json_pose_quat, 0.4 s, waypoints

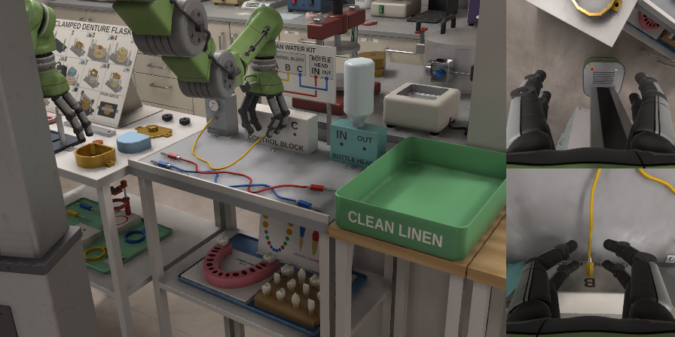R 605 -280 918, -8 3 -100, 36 93 0, 38, tips 18 -27 147, 18 27 147, -18 27 147, -18 -27 147. L 360 147 987, 0 0 -100, 0 -100 0, 126, tips 18 74 147, 18 -74 147, -18 -74 147, -18 74 147. Base. Camera -803 -604 1459, 88 22 -41, 22 -97 -5
{"right": {"position": [0.605, -0.280, 0.918], "rotation": [0.041, -0.181, -0.983, -0.007], "gripper": 0.038, "thumb": [0.018, -0.027, 0.147], "index": [0.018, 0.027, 0.147], "middle": [-0.018, 0.027, 0.147], "ring": [-0.018, -0.027, 0.147]}, "left": {"position": [0.360, 0.147, 0.987], "rotation": [0.000, -1.000, 0.000, 0.001], "gripper": 0.126, "thumb": [0.018, 0.074, 0.147], "index": [0.018, -0.074, 0.147], "middle": [-0.018, -0.074, 0.147], "ring": [-0.018, 0.074, 0.147]}, "base": [0.000, 0.000, 0.000]}

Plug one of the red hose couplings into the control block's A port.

{"right": {"position": [0.584, -0.233, 0.948], "rotation": [0.039, -0.058, -0.998, -0.002], "gripper": 0.034, "thumb": [0.018, -0.025, 0.147], "index": [0.018, 0.025, 0.147], "middle": [-0.018, 0.026, 0.147], "ring": [-0.018, -0.026, 0.147]}, "left": {"rotation": [0.000, -1.000, 0.000, 0.000]}, "base": [0.000, 0.000, 0.001]}
